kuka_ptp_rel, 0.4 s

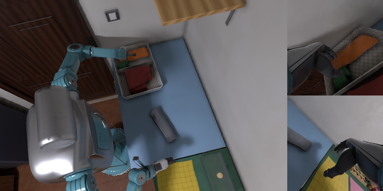R joints 9 63 -36 138 3 -66 67, 406 -262 963, 27 0 -96, 96 0 27, 80, tips 15 -1 124, 21 94 126, 4 94 125. L joints 20 69 -31 99 31 -90 111, 401 554 918, 5 0 -100, -6 -100 -1, 49, tips 15 -17 124, 21 -79 125, 4 -82 125. Torso joints 382. Base. Camera 363 -256 2044, 5 37 -93, 95 -32 -7

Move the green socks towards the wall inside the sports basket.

L: PTP_REL {A1 -5.01, A2 2.08, A3 -0.27, A4 2.60, A5 1.18, A6 0.47, A7 2.94}
L: GRIP(59.5)
